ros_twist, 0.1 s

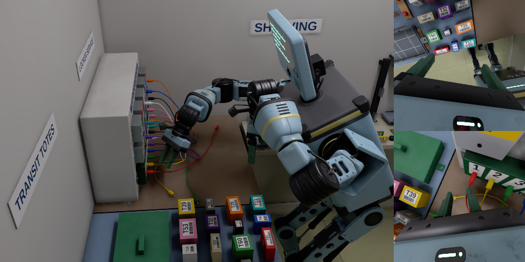R 658 -13 132, 48 33 -81, 57 -82 -1, 32. L 356 214 334, 0 -1 -100, -48 -88 1, 110. Base. Camera 626 1227 1056, -6 -84 -53, -100 8 -1

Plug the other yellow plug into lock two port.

right_twist: {linear: {x: -0.068, y: 0.005, z: -0.016}, angular: {x: 0.01, y: -0.01, z: 0.73}}
right_gripper: {position: 0.032}
left_twist: {linear: {x: 0.000, y: 0.000, z: 0.000}, angular: {x: 0.00, y: 0.00, z: 0.00}}
left_gripper: {position: 0.110}
cmd_vel: {linear: {x: 0.000, y: 0.000}, angular: {z: 0.00}}
